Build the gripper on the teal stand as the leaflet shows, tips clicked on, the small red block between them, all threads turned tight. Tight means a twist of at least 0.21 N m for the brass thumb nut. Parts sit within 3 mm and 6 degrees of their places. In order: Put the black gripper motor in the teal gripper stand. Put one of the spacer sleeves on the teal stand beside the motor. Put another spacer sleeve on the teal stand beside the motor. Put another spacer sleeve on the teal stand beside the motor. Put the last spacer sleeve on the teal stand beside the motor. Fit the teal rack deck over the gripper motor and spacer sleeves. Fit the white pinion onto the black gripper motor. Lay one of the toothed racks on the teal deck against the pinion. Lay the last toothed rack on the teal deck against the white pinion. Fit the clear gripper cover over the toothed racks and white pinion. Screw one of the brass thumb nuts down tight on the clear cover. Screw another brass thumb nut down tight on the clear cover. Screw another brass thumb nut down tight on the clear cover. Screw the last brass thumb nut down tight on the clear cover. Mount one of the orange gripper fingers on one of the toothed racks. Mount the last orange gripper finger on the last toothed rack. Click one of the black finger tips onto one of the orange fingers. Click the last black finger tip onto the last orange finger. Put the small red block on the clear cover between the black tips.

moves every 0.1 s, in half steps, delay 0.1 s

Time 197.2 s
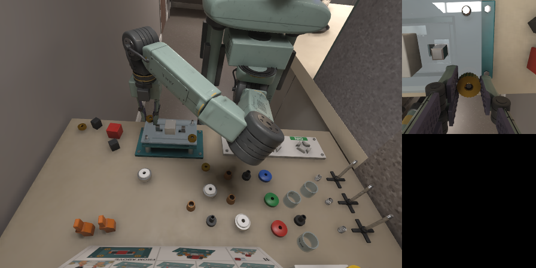C547 R469621375500600500400500502026e539584323

R500498500500506500500e503492502
R500498500500506500500e503494502
R500498500500506500500e503494502
R500498500500506500500e502496501
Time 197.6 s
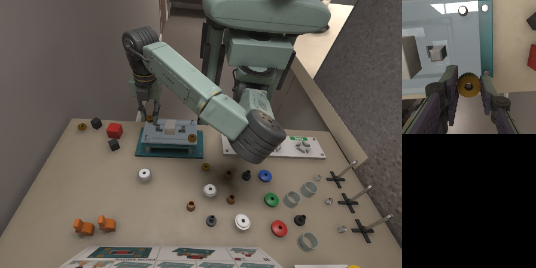C547 R469621375500600500400500506026e540583324

R500498500500508500500e502496501
R500498500500508500500e502494501
R500498500500506500500e502494501
R500498500500506500500e502496501
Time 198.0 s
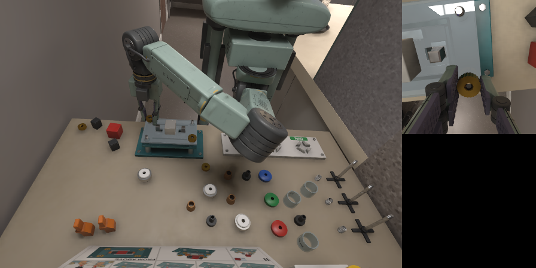C547 R469621375500600500401500510026e541582324

R500498500500506500500e502498501
R500498500500506500500
R500498500500508500500
R500498500500508500500
